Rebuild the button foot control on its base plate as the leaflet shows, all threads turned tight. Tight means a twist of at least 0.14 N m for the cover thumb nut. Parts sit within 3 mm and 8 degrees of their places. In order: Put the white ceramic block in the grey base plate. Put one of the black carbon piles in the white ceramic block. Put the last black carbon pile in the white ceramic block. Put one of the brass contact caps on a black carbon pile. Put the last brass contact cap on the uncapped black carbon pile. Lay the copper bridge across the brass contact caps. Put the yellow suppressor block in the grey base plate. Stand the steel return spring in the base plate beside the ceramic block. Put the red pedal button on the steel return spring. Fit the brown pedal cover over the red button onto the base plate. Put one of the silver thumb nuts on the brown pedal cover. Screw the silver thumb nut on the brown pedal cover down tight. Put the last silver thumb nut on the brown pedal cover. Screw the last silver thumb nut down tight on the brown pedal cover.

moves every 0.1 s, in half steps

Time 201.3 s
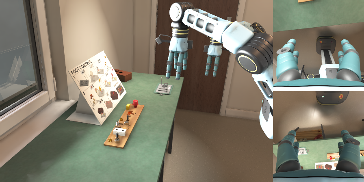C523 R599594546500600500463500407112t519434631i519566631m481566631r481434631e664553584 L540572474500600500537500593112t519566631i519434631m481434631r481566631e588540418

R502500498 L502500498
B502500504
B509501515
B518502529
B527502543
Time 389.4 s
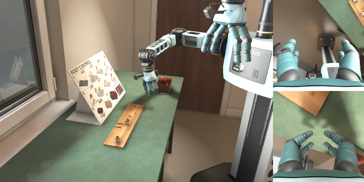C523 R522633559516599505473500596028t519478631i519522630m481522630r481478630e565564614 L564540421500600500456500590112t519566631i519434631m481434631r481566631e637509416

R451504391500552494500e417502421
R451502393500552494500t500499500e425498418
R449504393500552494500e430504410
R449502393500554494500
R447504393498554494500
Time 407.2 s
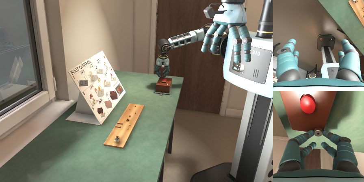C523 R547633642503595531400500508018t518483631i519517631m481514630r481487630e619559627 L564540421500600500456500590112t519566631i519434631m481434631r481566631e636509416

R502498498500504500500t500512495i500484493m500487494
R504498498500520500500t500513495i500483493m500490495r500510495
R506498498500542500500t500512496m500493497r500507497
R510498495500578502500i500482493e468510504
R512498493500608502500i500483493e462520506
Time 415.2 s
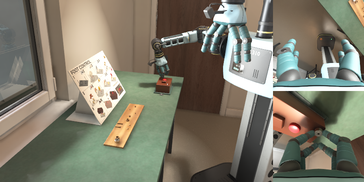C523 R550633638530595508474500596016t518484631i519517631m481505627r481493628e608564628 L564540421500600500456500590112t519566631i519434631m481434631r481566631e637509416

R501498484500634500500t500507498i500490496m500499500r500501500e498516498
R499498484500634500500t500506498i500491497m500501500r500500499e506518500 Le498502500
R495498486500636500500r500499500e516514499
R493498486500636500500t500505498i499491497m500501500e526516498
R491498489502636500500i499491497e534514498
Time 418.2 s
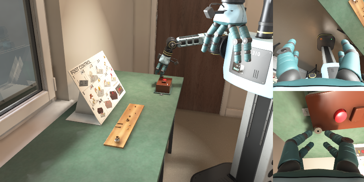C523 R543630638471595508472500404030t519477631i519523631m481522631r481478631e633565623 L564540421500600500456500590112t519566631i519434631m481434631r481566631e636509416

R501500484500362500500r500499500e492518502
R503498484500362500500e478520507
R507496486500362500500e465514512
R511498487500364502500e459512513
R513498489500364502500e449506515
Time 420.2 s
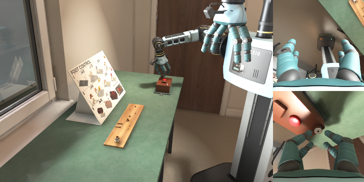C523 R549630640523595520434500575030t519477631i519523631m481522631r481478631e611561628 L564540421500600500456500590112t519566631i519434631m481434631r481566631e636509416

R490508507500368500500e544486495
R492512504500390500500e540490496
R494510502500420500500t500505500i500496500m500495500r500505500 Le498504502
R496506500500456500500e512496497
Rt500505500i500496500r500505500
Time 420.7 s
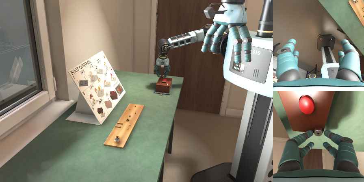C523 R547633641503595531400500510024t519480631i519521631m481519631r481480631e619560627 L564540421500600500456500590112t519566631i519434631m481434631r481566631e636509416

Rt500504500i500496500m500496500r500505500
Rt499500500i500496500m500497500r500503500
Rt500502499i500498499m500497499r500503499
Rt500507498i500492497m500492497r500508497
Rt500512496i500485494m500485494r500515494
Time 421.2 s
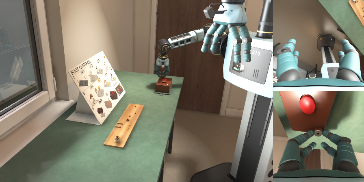C523 R547633641503595531400500508018t519483631i519517630m481513630r481487630e619559627 L564540421500600500456500590112t519566631i519434631m481434631r481566631e636509416

R504498500500504500500t500513495i500483493m500484493r500516493
R504498498500520500500t500514495i500482493m500487494r500513494
R508498498500542500500t500513495m500492496
R510498495500578500500t500512496i500483494m500493497r500507497e470514506
R514498495500608500500t500511496i500484494e462520502
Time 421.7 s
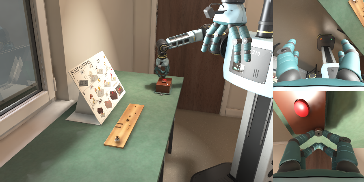C523 R548633641512595528407500538016t518484631i519517630m481506627r481494627e616560627 L564540421500600500456500590112t519566631i519434631m481434631r481566631e636509416

R513498491500628500500t500510497m500494498r500506498e458520503
R513498487502634500500i500486495m500495498r500505498e462518502
R511498485502636500500t500509497m500496499r500504498e468514502
R509498485502636500500t500508497i500488496m500497499r500503499e480516499
R505498484500636500500t500507498i500489497m500499500r500501500e484514501
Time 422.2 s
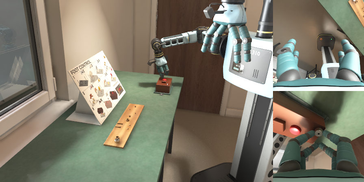C523 R550633638530595505484500599017t518484631i519517631m481507628r481494628e608564628 L564540421500600500456500590112t519566631i519434631m481434631r481566631e637509416

R501498484500636500500t500506498i500491497m500501500r500499500e498516498
R499498484500636500500t500505498i500492497e506516500 Le498502502
R495498486500636500500i499493498m500502501r500499501e516516499
R493500488500634500500t500504499i499493498r500499501e524518499
R491498489500634500500t501506498i499491497m500499500r500501500e534514498
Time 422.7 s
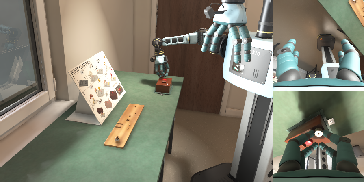C523 R549633634520595476576500565018t518484631i519517631m481509629r481492629e610567628 L564540421500600500456500590112t519566631i519434631m481434631r481566631e637509416

R489498491500636500500i499490497m500498499r500502499e544514495
R488498495500636500500i499491497e552512493
R488498499500636500500t500505498i499491497m500500499r500500499e556512491
R488498501500636500500i499492497m500501500e559508488
R488498503500636500500i499492497e559504486
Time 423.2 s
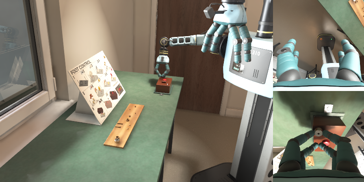C523 R545633634490595471595500468017t519484631i519517631m481508628r481492628e621570626 L564540421500600500456500590112t519566631i519434631m481434631r481566631e637509416

R488498507500636500500t500507498i499489496m500498499r500502499e559500484
R491498509500636500500t500509497i499487495m500495498r500505498e553492485
R495498512500636500500t500510497i499485495m500493498r500506498e541486487
R497498512500636502500i499486495m500494498e537482488
R499498514500636502500i499486495m500496498e524482493
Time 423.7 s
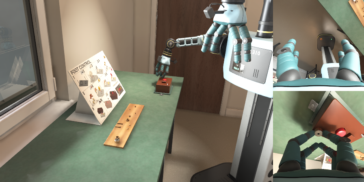C523 R543633636471595491531500405016t518484631i519516630m481506628r481494628e632568623 L564540421500600500456500590112t519566631i519434631m481434631r481566631e636509416

R501498514498636502500t500508497i499488496m500497499r500503499e510484497
R505498514498636502500t500507497i499490496m500499499r500501499e494488502
R507498512500638502500t500506498i499491497m500500499r500501500e482492507
R511498511500632500500t500505499i499494498m500501500r500499500e473500510
R510498507500610502500t500502500i500498500m500499500r500501500e469504510
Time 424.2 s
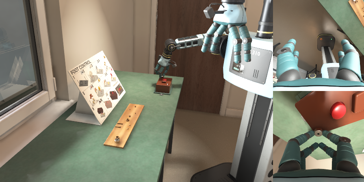C523 R544633640479595522429500430017t518483631i519517630m481508628r481493628e631565624 L564540421500600500456500590112t519566631i519434631m481434631r481566631e636509416

R508498506500582502500t500499500i500501500m500500501r500499500e476508507
R506498502500548500500t500497500i500503500m500502500r500497500
R504498500500520500500t500495500i500505500m500505500r500495500
R500492498500486500500t500494500i500507500m500511502r500489502
R498488496500456500500t500497499i500503500m500511502r500489502
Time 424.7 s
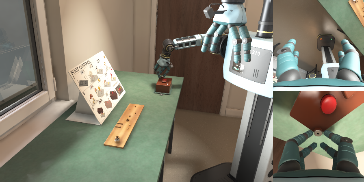C523 R544633641484595526415500448029t518477631i519522631m481514629r481487629e628566625 L564540421500600500456500590112t519566631i519434631m481434631r481566631e636509416

R496484492500416500500m500510502r500490502e529494490
R495486488500384500500e535496488
R495490486500364500500m500504501r500496501e525498490
R497494486500358502500t500500501e518506493
R499496486500356502500e504514498
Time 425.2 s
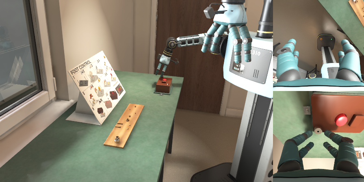C523 R542631638470595504488500401029t518477631i519522631m481522631r481478631e633565623 L564540421500600500456500590112t519566631i519434631m481434631r481566631e636509416

R501498484500354502500e484518505
R507498484500354500500e471518510
R509498483500354500500e461516512
R513498487500354500500e449510515
R515498489500352500500e443504515
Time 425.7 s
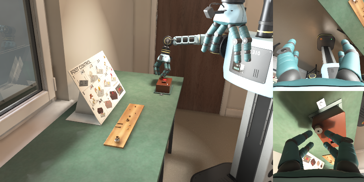C523 R544631634483595475583500445029t518477631i519522631m481522631r481478631e627569625 L564540421500600500456500590112t519566631i519434631m481434631r481566631e636509416

R518498493500354500500e435500516
R518498495500354500500e435492514
R518498499498354500500e440488510
R518498503500354500500e444488507
R516498507500354500500e452488505
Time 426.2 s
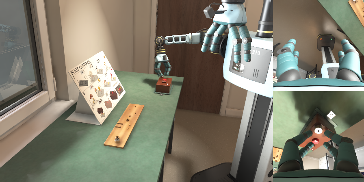C523 R548631634515595473587500550029t518477631i519522631m481522631r481478631e614568627 L564540421500600500456500590112t519566631i519434631m481434631r481566631e637509416

R513498511500354500500e458482505
R511498513500354500500e468482502 Le498504502
R507498514500356500500e482484501
R505498514500356500500e494484500
R503498516500356500500e504484500
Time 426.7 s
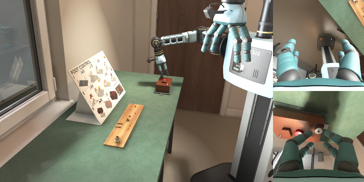C523 R550631638530595502495500600029t518477631i519522631m481522631r481478631e608564628 L564540421500600500456500590112t519566631i519434631m481434631r481566631e636509416

R499498514500354500500e516484499
R495498514500354500500e524482499
R493504512500354500500e538486498
R491508509500360498500e538482496
R490512505500384500500e536488496
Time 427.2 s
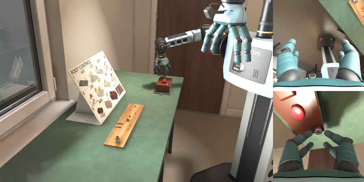C523 R548632641513595528409500542029t518477631i519522631m481522631r481478631e614560628 L564540421500600500456500590112t519566631i519434631m481434631r481566631e636509416

R492510502500414500500e530490496
R496506500500452500500
R500502500500478500500
R502500500
hold
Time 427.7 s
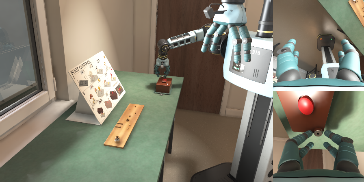C523 R547633641504595531401500513029t518477631i519522631m481522631r481478631e618559627 L564540421500600500456500590112t519566631i519434631m481434631r481566631e636509416

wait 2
R504500498t500507499i500495500m500494500r500505500
Rt500504499i500497499m500497499r500502499
Rt500509497i500487496m500487496r500513496
R504498500t500504500i500496500m500495500r500504500
Rt500499501i500501501m500497501
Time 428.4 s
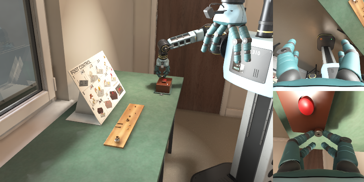C523 R547633641504595531401500513018t518483630i519517630m481514629r481486629e618559627 L564540421500600500456500590112t519566631i519434631m481434631r481566631e636509416

Ri500503501m500499502r500500502
R502498500m500498501r500502501
Rm500497500r500503501
Rt500504499i500495499m500496499r500504499
Rt500513495i500482494m500484493r500515493
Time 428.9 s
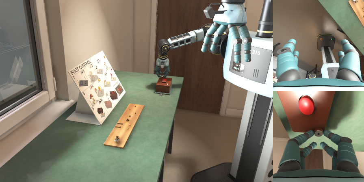C523 R547633641504595531401500513022t518482631i519520631m481512631r481487631e618559627 L564540421500600500456500590112t519566631i519434631m481434631r481566631e637509416

Rt500505500i500496500m500499500r500502500
Rt500504499i500495499m500496499r500504499
Rt500511495i500483493m500488494r500513494
Rt500519490i500471485m500476485r500524485
R502498500500504500500t500520490i500470484m500476484r500524485
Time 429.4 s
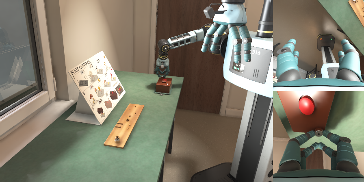C523 R547633641504595531401500513016t518485630i519517630m481505629r481494628e618559627 L564540421500600500456500590112t519566631i519434631m481434631r481566631e636509416

R504498498500520500500i500470484m500476485r500524485
R508496498500544500500m500477485
R510498495500580502500e468512504
R514498493500612500500e460518504
R513498489500632500500e458524505
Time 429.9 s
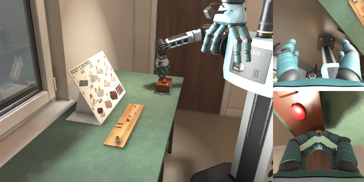C523 R549633641516595526415500552015t518485630i519517630m481505628r481495628e614560628 L564540421500600500456500590112t519566631i519434631m481434631r481566631e636509416

R511498487500640500500e462520502
R509498485500642500500e468518502
R507496484500642500500e482520499
R503496484502640500500e488516501
R499498484502640500500e498514500
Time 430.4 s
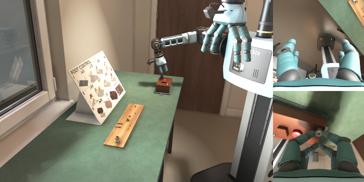C523 R550633637531595498505500600015t518485630i519517630m481505628r481495628e608565628 L564540421500600500456500590112t519566631i519434631m481434631r481566631e637509416

R497498486502640500500e510514499
R493496486500642500500e522516499
R491498489500642500500e536520496
R489498491500642500500e542520495
R490498495500640500500e552518493
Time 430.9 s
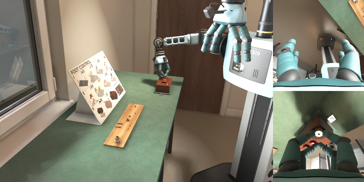C523 R548633634514595472590500544015t518485630i519517630m481505628r481495628e613568628 L564540421500600500456500590112t519566631i519434631m481434631r481566631e637509416

R488498497500640500500e558514490
R488498501500642500500e561510488
R488498503500642502500e563502486
R490498507500642502500e563496484
R492498508500642500500e555492485
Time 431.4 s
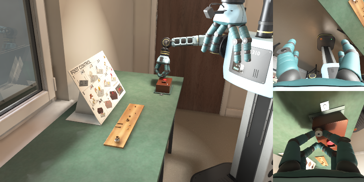C523 R544634634482595475582500442015t518485630i519516630m481505628r481495628e626570625 L564540421500600500456500590112t519566631i519434631m481434631r481566631e637509416

R495500510500642500500e549488485
R497500510500636500500e537486488
R501498510500614502500e520472495
R502498506500584502500e504458500
R502498502500548500500
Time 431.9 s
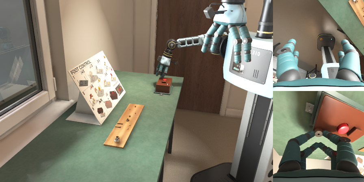C523 R543634638469595499502500400015t518485630i519516630m481505628r481495628e633565623 L564540421500600500456500590112t519566631i519434631m481434631r481566631e636510416

R502498500
hold
hold
hold
R502498500502512500500
R504498500502522500500
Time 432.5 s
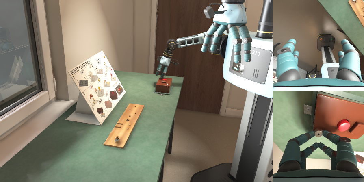C523 R542634638470595502491500400015t518485630i519516630m481505628r481495628e632563623 L564540421500600500456500590112t519566631i519434631m481434631r481566631e636509416

R504498502500528500500
R504498502500526500500
R502498500
hold
R502498498500502502500
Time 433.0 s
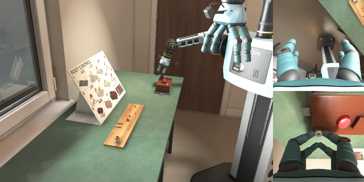C523 R543634638470595507476500403015t518485630i519516630m481505628r481495628e632561623 L564540421500600500456500590112t519566631i519434631m481434631r481566631e636509416

hold
hold
R502498500500512500500
R504498502500524500500t501519492i499470483
R504498502500528500500
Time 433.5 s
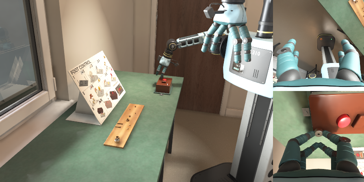C523 R543634639470595509470500405015t518485630i519516630m481505628r481495628e632561623 L564540421500600500456500590112t519566631i519434631m481434631r481566631e636509416

R504498502500526500500e498504502
hold
R502498500500508500500
hold
hold
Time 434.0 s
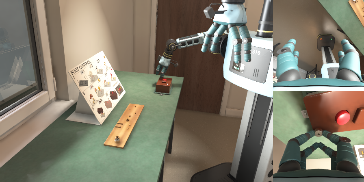C523 R543634639472595512459500409015t519485630i519516630m481505628r481495628e632562623 L564540421500600500456500590112t519566631i519434631m481434631r481566631e637509415

hold
R504498500500512500500
R504498500500524500500
R504498502500528500500
R504498500500526500500
R504498500
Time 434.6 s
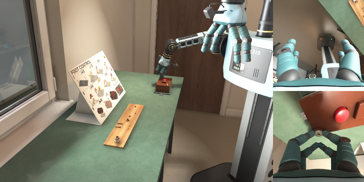C523 R543634640474595516447500415015t519485630i519516630m481505628r481495628e631561624 L564540421500600500456500590112t519566631i519434631m481434631r481566631e637509416

R504498500500508500500
hold
hold
R504498500500512500500
R504498500500524500500
